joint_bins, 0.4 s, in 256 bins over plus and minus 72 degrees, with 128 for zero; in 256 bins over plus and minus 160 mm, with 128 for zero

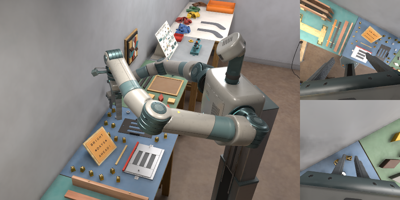R joints 24 69 -42 66 -119 60 -112, 490 -792 55, 9 -28 -96, -94 -34 0, 36. L joints 107 1 -80 79 105 -103 81, 569 -103 544, 0 0 -100, 0 -100 0, 128. Torso joints 934. Base. Camera 729 989 1359, -23 -79 -57, -96 26 3

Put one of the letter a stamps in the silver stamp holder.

128 126 128 126 127 127 127 71 128 128 128 128 128 128 128 255 128 128 128 128
